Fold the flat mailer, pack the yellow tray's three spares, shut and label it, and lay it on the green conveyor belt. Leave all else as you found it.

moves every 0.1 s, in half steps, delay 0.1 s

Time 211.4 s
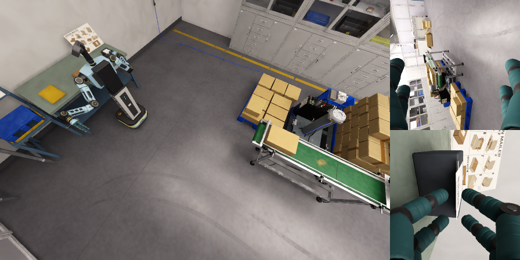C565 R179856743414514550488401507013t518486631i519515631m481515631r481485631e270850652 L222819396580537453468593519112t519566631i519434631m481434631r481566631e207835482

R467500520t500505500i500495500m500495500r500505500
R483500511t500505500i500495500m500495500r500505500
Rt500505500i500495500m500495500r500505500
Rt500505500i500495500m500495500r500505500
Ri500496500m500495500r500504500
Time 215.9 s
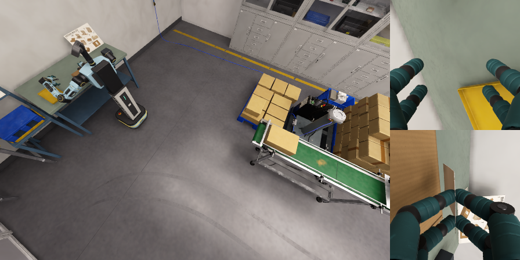C565 R121830637424542550465409523000t518495629i519505630m481505630r481495630e208843659 L059839575475567570521574436071t519544631i519456631m481456631r481544631e133822491

L602534547498610498500
L604534545496610498500
L598532541496604498500
L572520528496574500500
L541510516498540500500
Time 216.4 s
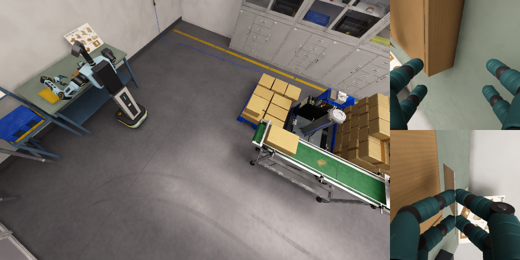C565 R121830637424542550465409523000t518495629i519505630m481505630r481495630e208843660 L081847584530569566471572437071t519544631i519456631m481456631r481544631e127825504

hold
hold
Rt500519489
hold
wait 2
R504498504 L506498500
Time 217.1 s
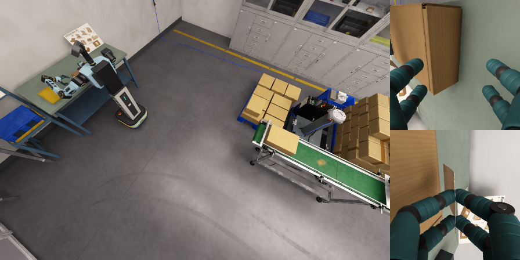C565 R121830637424542550465409523000t518495629i519505630m481505630r481495630e208843660 L084848585537569562464572441071t519544631i519456631m481456631r481544631e125825508

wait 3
L502498502
hold
hold
R500516500500502500500
R500532498
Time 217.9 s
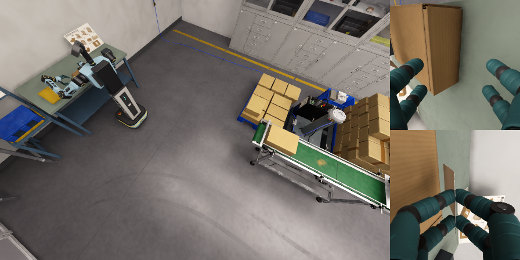C565 R121830637424542550465409523000t518495629i519505630m481505630r481495630e208843660 L084848585537569562464572441071t519544631i519456631m481456631r481544631e125825508

R504544496498502496500e510508499
R512544493494502490500e510508497
R517540489487500481500
R519536489481500471500
R516532491472500461500
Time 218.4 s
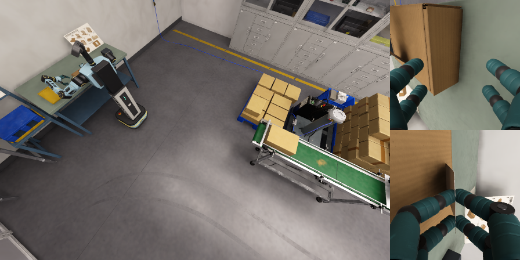C565 R122838636427547550461412527000t518495629i519505630m481505630r481495630e210845659 L084848585537569562464572441071t519544631i519456631m481456631r481544631e125825508

R510528496468500452500
R504522498463500446500
R500516500461500444500e447474477
R498510500461500444500e437436527
R496506504461500444500e435408561
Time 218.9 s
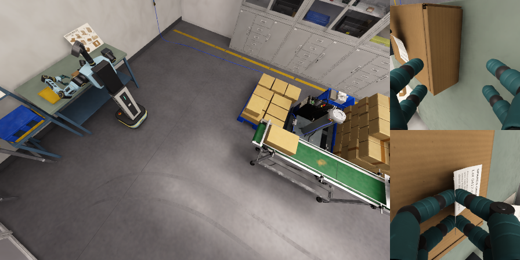C565 R124845635449579535435438544000t518495629i519505630m481505630r481495630e204844653 L084848585537569562464572440071t519544631i519456631m481456631r481544631e125825508

R496502508461500444500e441398565
R497504510461500444500e450408545
R495506512461502444500e455418524
R493510512461502446500e458428510
R495510510472502461500e472452503
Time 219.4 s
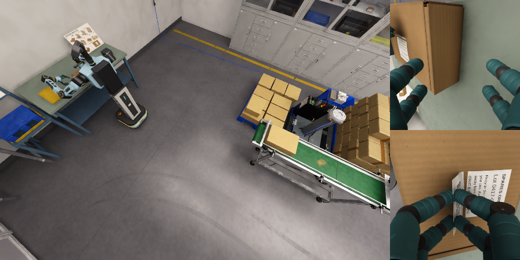C565 R123846634485598510418482555000t518495630i519505630m481505629r481495630e192826662 L084848585537569562464572441071t519544631i519456631m481456631r481544631e125825508

R498510508485500479500
Rt501521488i500470478m500471479r500533475
hold
hold
R502510506500500498500t500516491i500477485m500478486r500527483
R500510506498500496500t500506497i500492496m500492496r500510495e498490504
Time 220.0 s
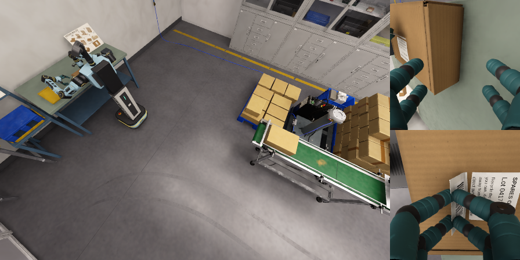C565 R123846635502600498417503556000t519494630i519504629m481504629r481494631e188819663 L084848585537569562464572441071t519544631i519456631m481456631r481544631e125825508

R502510506498500494500t500499500i500501500m500501500r500499500e498486506
R502510506498502494500t500497500i500503500m500503500r500497500e498484508
R504510506498502494500t500496500i500505500m500505500r500496500e498488506
Rt500483500i500520502m500521502r500483500e498490506
R502506506498500496500t500472500i500533501m500533502r500467499
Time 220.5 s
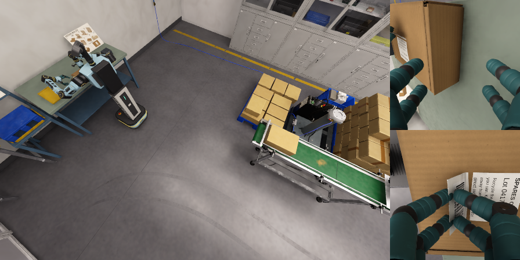C565 R123846635506600496417507556001t519490630i519507629m481506629r481490631e187816664 L084848585537569562464572441071t519544631i519456631m481456631r481544631e125825508

R498502506t500462498i500534501m500534502r500457496e496484504
R496500506498500496500t500464495i500523500r500462494e496480504
R496500506498500496500t500473494m500512500r500472493e492478502
R496500506496500496500t500485496e492480502
R494500506496500496500t500495499i500502500r500494498e494480500
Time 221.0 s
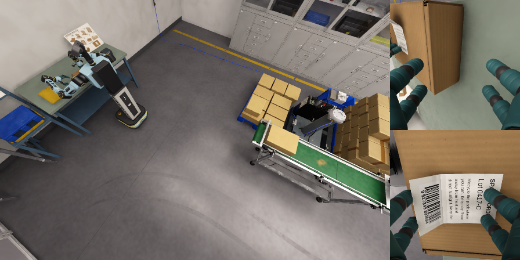C565 R122847636509599494418511556082t519444627i519542631m481542631r481444627e187813665 L084848585537569562464572441071t519544631i519456631m481456631r481544631e125825508

R494504506t500512504i500491500m500492500r500515505e494482500
R496506506498500496500t500526505i500480498m500480498r500532505e494484498
R496510504t500514504i500502500m500502500r500515505e494486498
R496510504498500496500t500513502i500496500m500496500r500517502e494486496
R498506502498500498500t500498501i500512501m500512501r500496501e498488500
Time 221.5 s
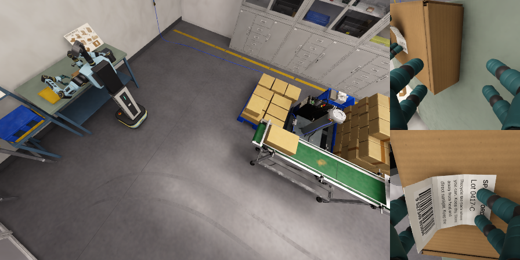C565 R121848637512599492418514556058t519458631i519532631m481532631r481459630e186810665 L084848585537569562464572441071t519544631i519456631m481456631r481544631e125825508

R504504502i500508500m500510500r500496500e500490504
R508504500i500510500m500511500e502492508
R508504498i500509500m500511500e502490508
R508504498i500508500m500509500e502494506
R508502498m500509499e502492506
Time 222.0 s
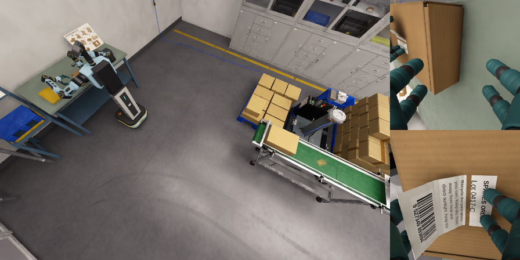C565 R121849637512599492418515555069t519456632i519541631m481540631r481457631e186807666 L084848585537569562464572441071t519544631i519456631m481456631r481544631e125825508

R508502498i500506499e502492506
R508502498e502492506
R508502498i500504500e500492504
R506500500500500500500m500502500e500496502
R494492506504500508500m500500501
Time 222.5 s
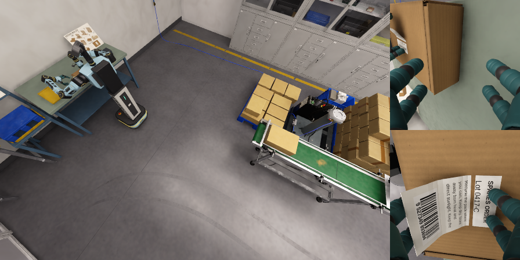C565 R122849636512599492418515556075t519456632i519547630m481548630r481456631e186806668 L084848585537569562464572441071t519544631i519456631m481456631r481544631e125825508

R483486515511500515500i500501500m500497500
R471490521513500519500i500498500m500495500
R469502524513500519500i500496500
R479516517509500514500
R491520510
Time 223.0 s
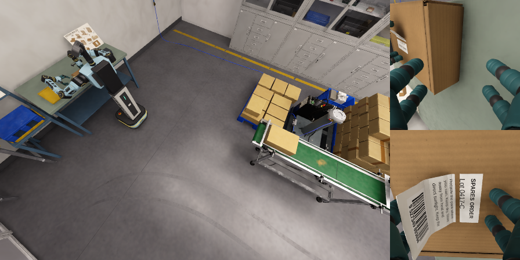C565 R117848639503600498417504556075t519456632i519547631m481546630r481456631e186804669 L084848585537569562464572441071t519544631i519456631m481456631r481544631e125825508

R498508504
R500490504502500504500
R489476511509500514500
R477472519515500525500 L504498500
R473486519519500529500
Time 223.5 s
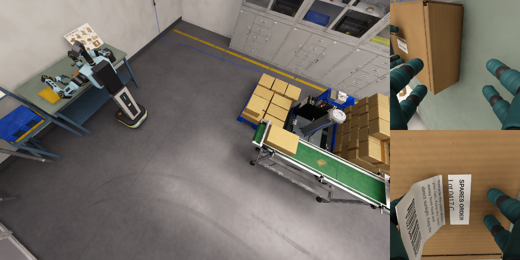C565 R115848641498600501417498556073t519456632i519545631m481545630r481456631e187804669 L084848585537569562464572441071t519544631i519456631m481456631r481544631e125825508

R477500517517500525500
R487510511511500515500
R496512506
R500500504
R502484502t500499499
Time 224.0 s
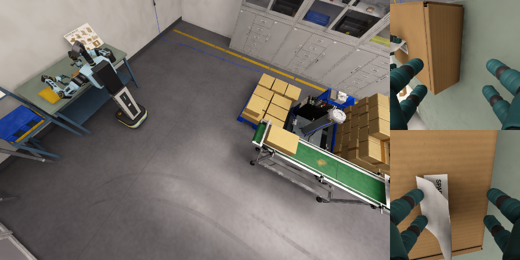C565 R110847644483598511419480555072t519456631i519544631m481545630r481457631e188804671 L084848585537569562464572441071t519544631i519456631m481456631r481544631e125825508

R504478500
hold
Rm500499501
hold
hold
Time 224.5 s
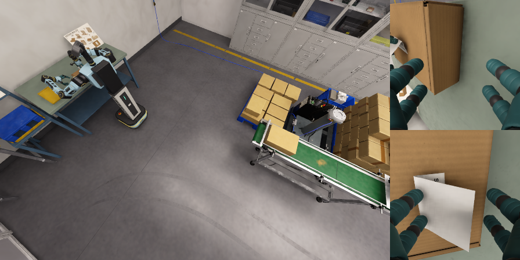C565 R110845644483598512419479555072t519456631i519544631m481544631r481456631e188803671 L084848585537569562464572441071t519544631i519456631m481456631r481544631e125825508

R525494517500472506500 L511504521502502498500
R548488536503444512500t500500501e561502567 L522512541504504498500
R567486551503424514500 L529516559504504498500
R573486556503418516500 L533518562504504498500
R573490554501416516500 L531518563504504498500
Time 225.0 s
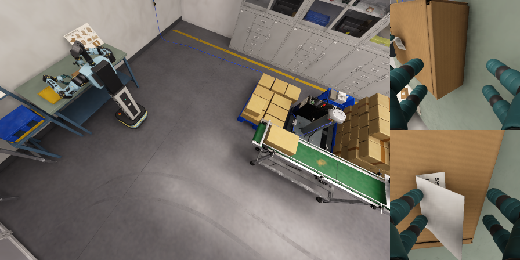C565 R115843649475597508409474533073t519456631i519544631m481544631r481456631e196803680 L086849590539568562464573442071t519544631i519456631m481456631r481544631e125827511

R569492557501414518500 L529520561506504498500
R565498561495416522500r500499501 L529518561506502498500
R563506567489418527500 L529518559506502498500
R560514573484420531500 L522512541504502498500
R556520577480422535500t500500499 L513506521
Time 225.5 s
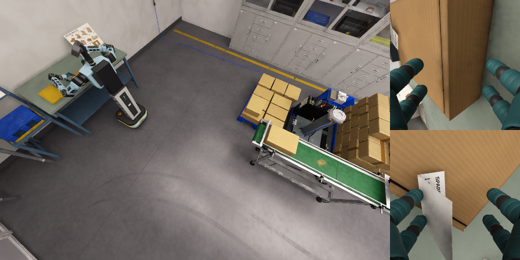C565 R129842660462592487411460477072t519456632i519544631m481544631r481455632e221806694 L092854604542565564464576446071t519544631i519456631m481456631r481544631e126830518

R552522575478424537500
R546526570476428539500r500500499
R524532541476440537500r500501499
R502540506478452533500
R481544473481468525500e473536487
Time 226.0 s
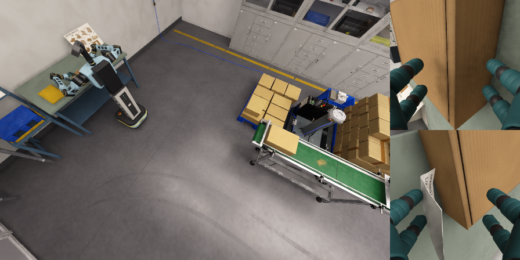C565 R139847674457576451447434446072t519456631i519544631m481544631r481455631e239810696 L094854607543564564464577447071t519544631i519456631m481456631r481544631e126831520

R472540455485482517500e467530488
R476526463490492508500t500500501 L502498498
hold
hold
R502500496
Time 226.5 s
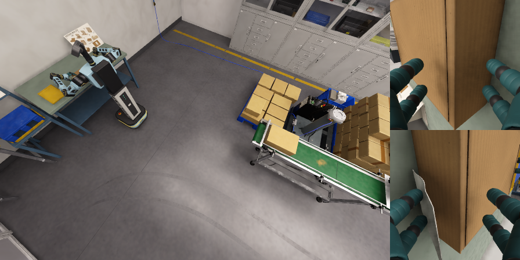C565 R134854668457564436464423447073t519456631i519544631m481544631r481456631e234816694 L094854607543564564465577447071t519544631i519456631m481456631r481544631e126831520

hold
hold
hold
hold
R500498498 L500500496
Rt500500499
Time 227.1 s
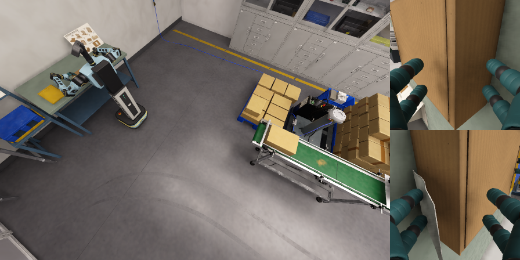C565 R134854668457564437464423447072t519456631i519544631m481544631r481456631e234816694 L094854607543564564465577447071t519544631i519456631m481456631r481544631e126831520

hold
hold
R502498498r500499500
hold
hold
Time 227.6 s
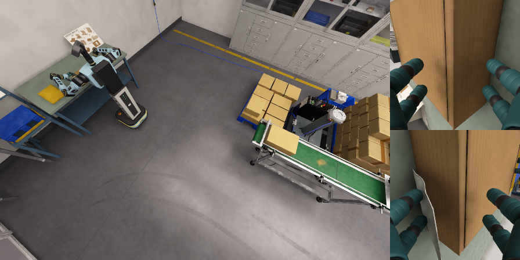C565 R134854668457564437464423447072t519456631i519544631m481544631r481456631e234816694 L094855606543564564465577447071t519544631i519456631m481456631r481544631e126831520

R504496504504500498500t500501500i500495500m500496499r500501500
R508492508508500496500
R508488510512498493500i500495500m500495500
R508484510512498491500i500495500m500495500
R508484510514498491500i500495500m500495500
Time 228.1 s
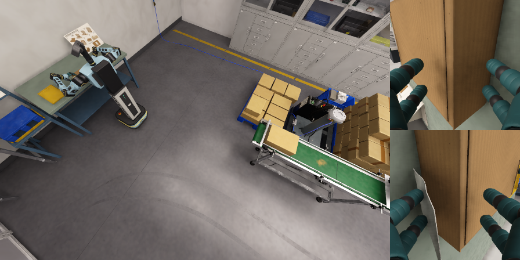C565 R135853669459568439462427443067t519457631i519540631m481540631r481456631e234815694 L094855606543564564465577447071t519544631i519456631m481456631r481544631e126831520

R508482508514500491500i500495500m500495500
R508484508516500491500i500495500m500495500
R506482506515498489500i500495500m500495500
R506482506517498487500i500495500m500495500
R506480506519500487500i500495500m500495500
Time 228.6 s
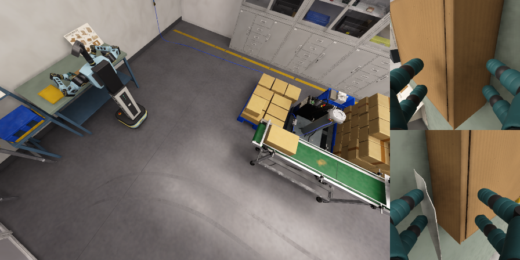C565 R137850671464577447458436436060t519457631i519533631m481533631r481457631e233811695 L094855606543564564464577447071t519544631i519456631m481456631r481544631e126831520

R506480506519500487500i500495500m500495500
R506482506519500487500i500495500m500495500
R506482506519500487500i500495500m500495500
R506480506519500487500i500495500m500495500
R506478506517500489500i500495500m500495500
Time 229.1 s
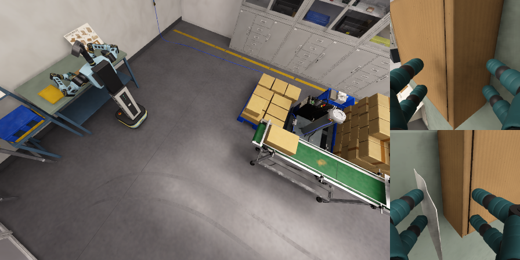C565 R138847673471586457453448429054t519457631i519527631m481527631r481457631e230808696 L094855606543564564465577447071t519544631i519456631m481456631r481544631e126831520

R506478504515500489500i500495500m500495500
R506478506514500491500i500495500m500495500
R506478504512500491500i500495500m500495500
R504478506512500493500i500495500m500495500
R504478504510500494500i500495500m500495500
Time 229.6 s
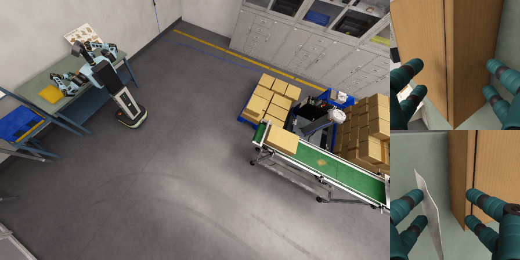C565 R139842674479592468449461423047t519457631i519519631m481519631r481457631e227804696 L094855606543564564465577447071t519544631i519456631m481456631r481544631e126831520

R506476504510500494500i500495500m500495500
R506476504508500496500i500495500m500495500
R506476504506500496500i500495500m500495500
R504476504504500498500i500495500m500495500
R504476502i500495500m500495500
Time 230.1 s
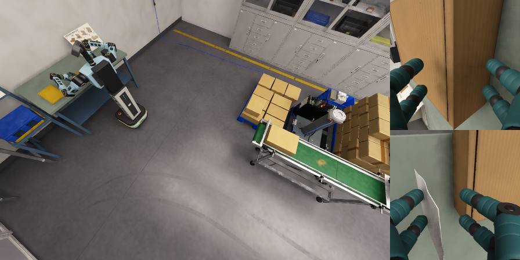C565 R140837676482595473447468421040t519457631i519513631m481512631r481457631e225802696 L094855606543564564465577447071t519544631i519456631m481456631r481544631e126831520

R502476500i500495500m500495500
R502474498i500495500m500495500
R500476496i500495500m500495500
R500482498t500507500i500493497m500493497r500509500
Rt500518499i500481489m500481489r500526497
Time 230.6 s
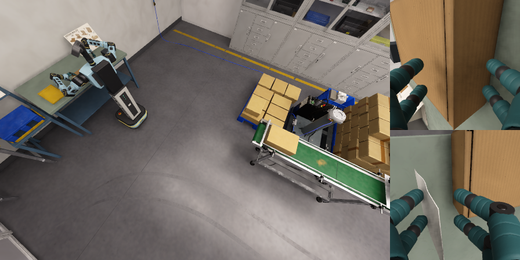C565 R140833676482595474447468421033t519457631i519506631m481505631r481457631e224800696 L094855606543564564465577447071t519544631i519456631m481456631r481544631e126831520

Rt500527496i500472479m500472479r500539491
R502498498t500524494i500475479m500475479r500535489
Rt500523492i500480486m500480486r500529488
Rt500517494i500484491m500481488
R495496488498512504500
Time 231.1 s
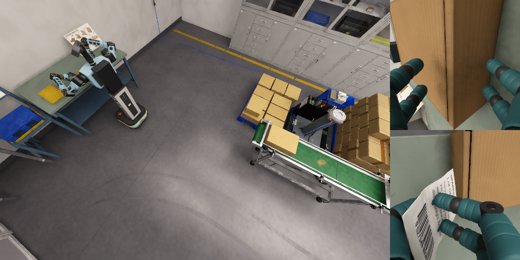C565 R140832676482595474447468421000t519478628i519486619m481488621r481480629e223800696 L094855606543564564465577447071t519544631i519456631m481456631r481544631e126831520

R483492471493536510500t500518493m500483488
R472486455487558519500t500520493i500486489r500528487e520502505
R467484446483570523500
R465484442483574525500i500485487
R463484440483576525500
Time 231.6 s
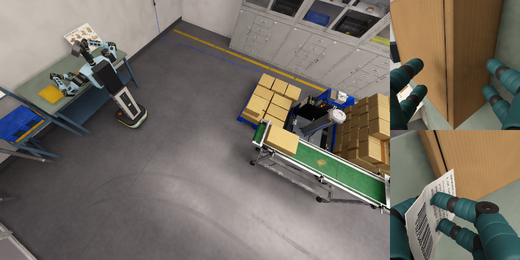C565 R134830669465591477429458444000t519476630i519484621m481487623r481478630e226800696 L094855606543564564465577447071t519544631i519456631m481456631r481544631e126831520

R461488440485576527500 L498486502
R457496440489576529500 L492462504502504500500
R455502440494574530500i500484486m500485488 L488440509502506498500
R453510438498574532500 L485428511504508498500
R451514438502576532500i500483485 L487430521504508498500
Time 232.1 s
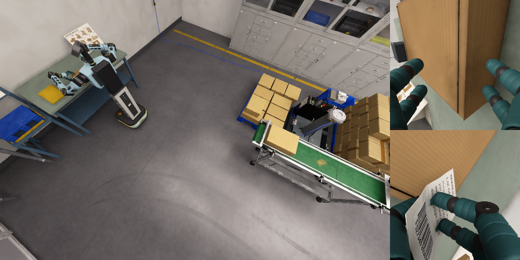C565 R125829657441581497420441490000t519476630i519484621m481487623r481478630e223802695 L092848607545563563464578448071t519544631i519456631m481456631r481544631e124829522

R449516438504576532500 L490436535504508498500
R447516439506576532500 L499450552504506498500
R449518442506574532500i500483483 L505466568504504498500
R459524450505560528500 L512480577504504498500
R474532465503540520500i500482482m500485489 L514486583
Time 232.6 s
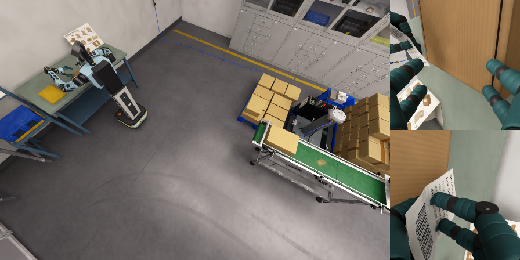C565 R113833646433567534439425528000t519476630i519484621m481487623r481478630e203809684 L091837617549560563463580452071t519544631i519456631m481456631r481544631e120822532

R489540481503522512500e472518467 L516490583502502500500
R500540492 L522492583502502500500
R506536496 L528496575
R510532496 L533500566502500500500
R512528493i500482481m500486489 L537502558
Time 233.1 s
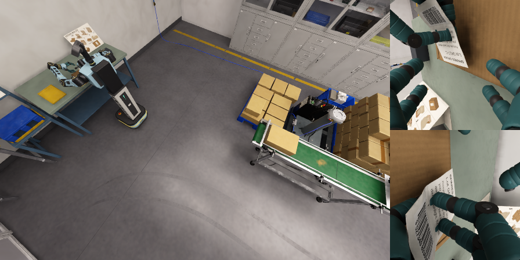C565 R111840643434561544449421534000t519476630i519484621m481486623r481478630e196813677 L094836634552559562463581454071t519544631i519456631m481456631r481544631e121818546

R514526493 L541502552
R512520493 L541502552
Ri500481480 L543504552
L543504552
L543504550
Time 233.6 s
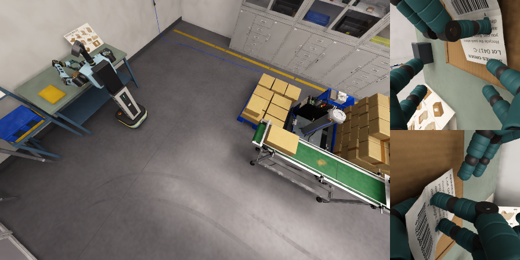C565 R113845641434561544449421534000t519476630i519484620m481486623r481478630e197815676 L102837646552559563463581454071t519544631i519456631m481456631r481544631e123818553

L536502540
Rt500520493i500480479
L510500509
hold
hold
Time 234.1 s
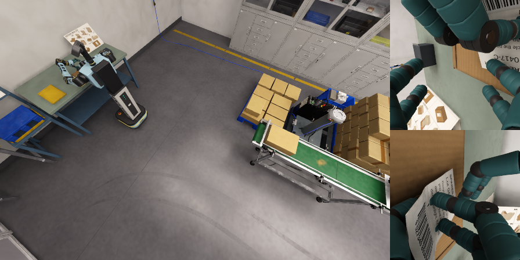C565 R113845641434561544449421534000t519476630i519484620m481486623r481478630e197816676 L107837652551559563463581454071t519544631i519456631m481456631r481544631e125818558

Ri500480478m500487490r500528488
R502500500t500515495i500484484m500490493r500522492 L502500498
Rt500505499i500494495m500496498r500508498 L502510498
Rt500501500i500499500m500499500r500500499 L502522498
Rt500501500i500499500m500500499r500501500 L504530498
Ri500499500 L504532500
Ri500499499 L504522500
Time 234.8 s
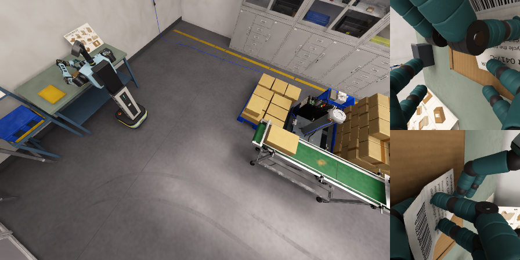C565 R113845641434561544449421534000t519474630i519484621m481486623r481475630e197816676 L107840652551558563463581455071t519543631i519456631m481456631r481544631e126819558

Ri500499499m500499500r500504499 L502514500t500503500
Rt500503500i500511508m500509506 Lt500505501
R502496498t500506499i500506505m500504503r500511497 Lt500507501r500503500
R506492496t500510497i500499500m500497498r500516495 Lt499508500r500504500
R512488493t500508498i500497498m500495497r500514496 Lt499509500r500505500
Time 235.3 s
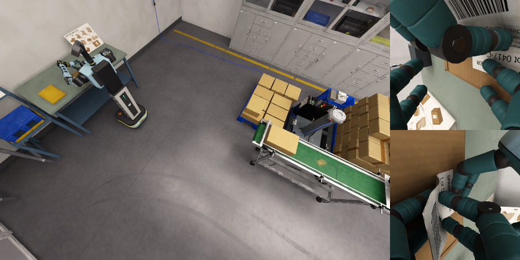C565 R113845641434561544449421534001t519474631i519491626m481492627r481475631e197816676 L107843652551559563463581454067t519539631i519456631m481456631r481541631e126820558

R515484489t500505499i500499500m500498499r500509498 Lt499511500r500506500
R517480487t500502500i500502502m500501501r500506499 Lt499513500
R521478485t500501500i500504502m500503502r500503499 L504506500t499514500r500506500
R525478483t500500501i500504502m500503502r500502500 Lt500515499
R527478481t500499500i500504501m500503501r500501499 Lt500515499r500506500
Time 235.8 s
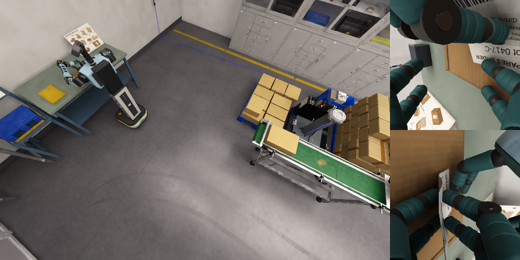C565 R115843640434561544449421534000t519477630i519493628m481494628r481478631e197815677 L107842652551559562463581454067t518539631i519456631m481456631r481542631e126820558

R527480483t500498500i500503501m500503501r500499500
R527480483i500503501m500503501 Lr500507499
R529480481e494492498
R533480478t500499500i500502501m500502501r500498500e494492498
R539480474e494494498 Lt501512498
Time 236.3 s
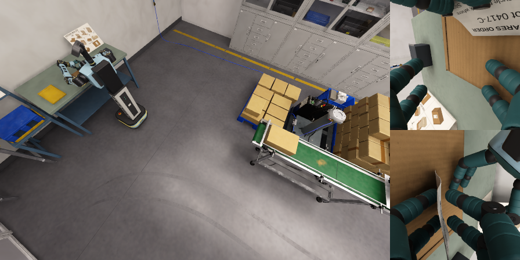C565 R120839636434561543449421534006t519475630i519497629m481497629r481478630e197815676 L107842652551559563463581454071t518543631i519456631m481456631r481543631e126820558

R543480472r500498501
R545482470r500499500 Lr500507499
R533488478t500501500i500499500m500499500r500501500 Lr500507500
Rm500498499r500503499
R506498496 Lt501511499
